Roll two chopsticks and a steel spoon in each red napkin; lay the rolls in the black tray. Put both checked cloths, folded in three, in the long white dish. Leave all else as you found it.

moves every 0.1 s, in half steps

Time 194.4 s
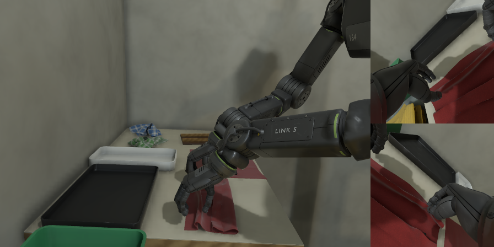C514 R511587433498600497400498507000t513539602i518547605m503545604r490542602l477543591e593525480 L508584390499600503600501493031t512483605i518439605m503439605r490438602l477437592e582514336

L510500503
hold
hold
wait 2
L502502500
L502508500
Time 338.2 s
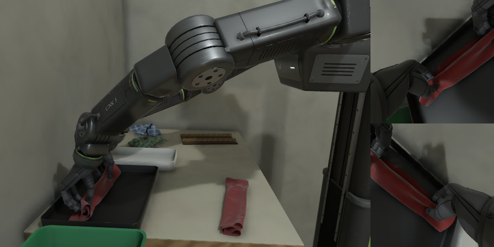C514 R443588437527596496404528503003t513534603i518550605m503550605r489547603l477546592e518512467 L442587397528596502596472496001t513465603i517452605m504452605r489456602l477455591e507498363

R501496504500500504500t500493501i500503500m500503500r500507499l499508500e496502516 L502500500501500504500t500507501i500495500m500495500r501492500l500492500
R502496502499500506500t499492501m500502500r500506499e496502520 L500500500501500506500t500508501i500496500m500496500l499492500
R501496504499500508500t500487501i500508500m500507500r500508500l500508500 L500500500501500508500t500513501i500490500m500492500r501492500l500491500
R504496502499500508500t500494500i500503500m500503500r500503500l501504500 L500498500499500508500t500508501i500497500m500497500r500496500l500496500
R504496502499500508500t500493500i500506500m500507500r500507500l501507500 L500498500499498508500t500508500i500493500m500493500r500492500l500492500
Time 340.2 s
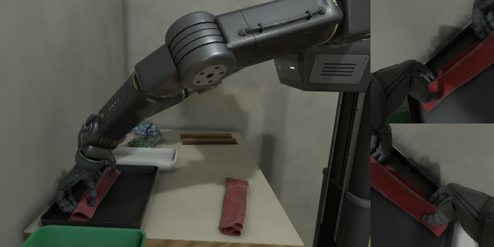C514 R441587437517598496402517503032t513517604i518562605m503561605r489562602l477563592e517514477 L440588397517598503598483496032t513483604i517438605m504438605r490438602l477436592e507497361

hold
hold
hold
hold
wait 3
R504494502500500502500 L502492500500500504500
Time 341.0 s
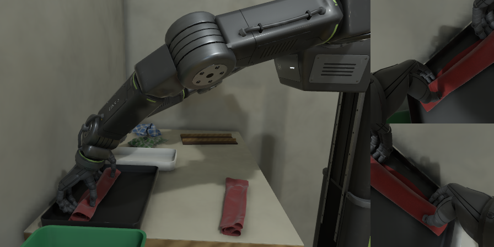C514 R441587437517598496402517503032t513517604i518562605m503561605r489562602l477563592e517514477 L440588397518598503598483496032t513483604i517438605m504438605r490438602l477436592e507497361

R502488502501500506500 L500486502499500506500
R498480502501502512500 L496478501501500512500
R498472504502502516500e494494532 L496470501500498516500
R500468502502502520500 L500466502500498520500
R506466503501500522500 L506464501499500522500
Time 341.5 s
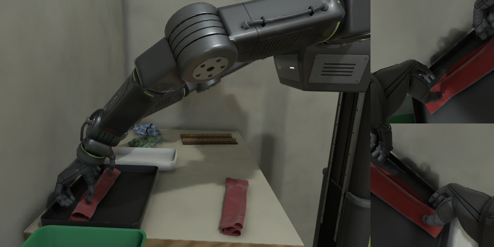C514 R440583437508600497400508504032t513517604i518562605m503561605r489562602l477563592e517514483 L438583397509600503600491496032t513483604i517438605m504438605r490438602l477436592e507494357

R510464501499500522500 L512466501501500522500
R516464500499500522500 L516464502501500522500
R524460501500500520500 L524460501501500522500
R530456500502500520500 L530454502501500522500
R538456501500500518500 L536454500502500518500e517488458
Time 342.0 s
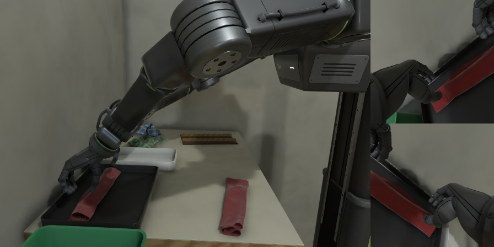C514 R442575437492600497400492504032t513517604i518562605m503561605r489562602l477563592e518514494 L441575397492600503600508497032t513483604i517438605m504438605r490438602l477436592e510491348

R544458499500500516500 L542456499502500516500e517482460
R546462500501500512500e504494537 L546462500501500512500e517486464
R544466499501500508500e498486530 L546466500501500508500
R538472501e497484522 L538472501
R530480500500500502500e498490514 L528480499500500502500
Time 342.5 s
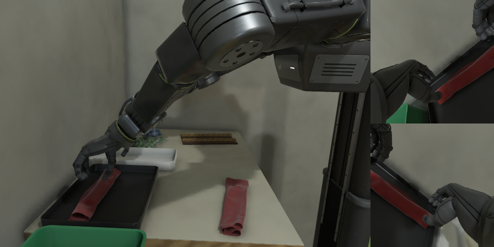C514 R451567437483599497401483504032t513517604i518562605m503561605r489562602l477563592e518513503 L449567397483599504599517497032t513483604i517438605m504438605r490438602l477436592e514488339

L518490500500500502500
L510496501
hold
hold
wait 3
R500500500
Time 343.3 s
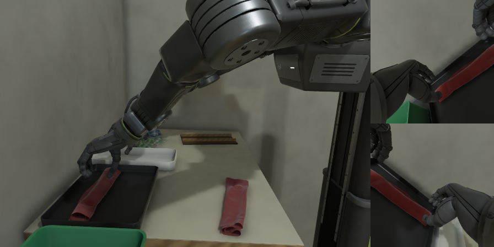C514 R453566437483599497402483504032t513517604i518562605m503561605r489562602l477563592e519512504 L451566397483598504598518497032t513483604i517438605m504438605r490438602l477436592e515488338

hold
hold
hold
R504496500
R504488500e500492498 L504488502e498492504
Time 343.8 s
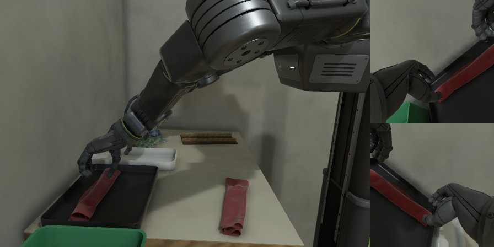C514 R453566436483599497401483504032t513517604i518562605m503561605r489562602l477563592e518512504 L451566397483598504598518497032t513483604i517438605m504438605r490438602l477436592e515488338

R502474502e500476498 L504472500e498476504
R502456502e498458498 L502454500e498458502
R502440502e498448500 L502440500e498448502
R504436500e498444500 L502436502e498444502
R504440502e498444498 L502438502e498446502
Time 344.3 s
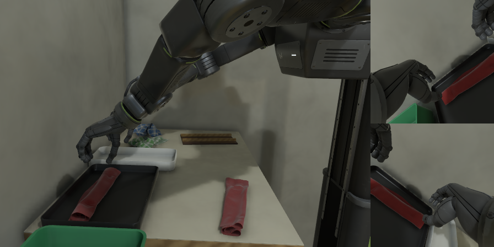C514 R453556436483599497402483504032t513517604i518562605m503561605r489562602l477563592e518504504 L451556397483598504598517497032t513483604i517438605m504438605r490438602l477436592e515479338

R502442502e498444498 L502442502e498446504
R502446502e498446498 L502446500e498448504
R502454500e500452496 L502454500e497452506
R502470500e501462494 L504468502e497466508
L504484502
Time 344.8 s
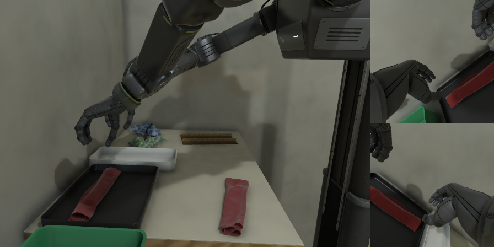C514 R452546437483599497401483504032t513517604i518562605m503561605r489562602l477563592e518493504 L451546397483598504598518497032t513483604i517438605m504438605r490438602l477436592e515469338

hold
hold
L502498500
R504496502
hold
